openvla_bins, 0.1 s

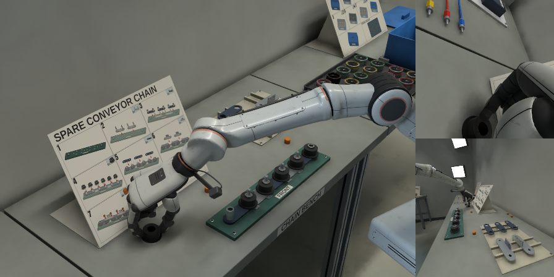R -140 224 1394, -9 74 67, -95 13 -27, 19, tips 21 38 176, 22 94 178, 9 61 95, -14 57 85, -30 57 77. Base. Camera 968, 3 -84 -54

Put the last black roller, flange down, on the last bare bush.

128 127 128 128 128 128 7 128 128 128 128 128 128 128 128 127 128 128 127 128 128 127 128 128 128
